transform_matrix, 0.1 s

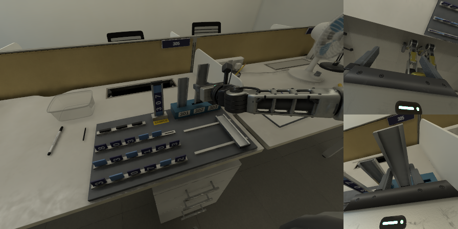R 567 -302 160, 96 -1 -29, -1 -100 0, 44. L 280 320 304, 0 0 -100, 0 -100 0, 110. Base. Head -18 42. Camera 120 -26 460, 71 -23 -67, -31 -95 0
right matrix: 0.294 -0.007 0.956 0.567 -0.001 -1.000 -0.007 -0.302 0.956 0.001 -0.294 0.160; gripper: 0.044
left matrix: 1.000 0.000 0.000 0.280 0.000 -1.000 0.000 0.320 0.000 0.000 -1.000 0.304; gripper: 0.110
base: 0.000 0.000 0.000
head: -0.313 0.734

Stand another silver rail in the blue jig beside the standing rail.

right matrix: 0.259 -0.007 0.966 0.581 0.001 -1.000 -0.007 -0.302 0.966 0.003 -0.259 0.151; gripper: 0.034
left matrix: 1.000 0.000 0.000 0.279 0.000 -1.000 0.000 0.320 0.000 0.000 -1.000 0.303
